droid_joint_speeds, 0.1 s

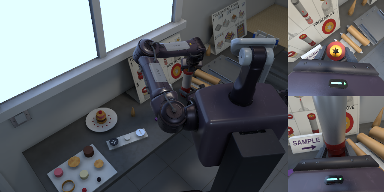R joints 48 28 -99 82 37 -23 -120, 613 10 42, 88 43 -21, 44 -90 0, 55. L joints 109 15 -111 91 -61 -13 -22, 610 7 205, 55 -7 -83, -13 -99 0, 61. Torso joints 780. Base. Camera -514 390 1136, 71 -8 -70, -11 -99 -1

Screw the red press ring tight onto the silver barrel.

[0.00, 0.00, 0.00, 0.00, 0.00, 0.00, 0.00, 0.61, -0.03, -0.09, 0.04, -0.26, -0.12, 0.34, -0.13, 0.54, 0.000, 0.000, 0.000, 0.00]
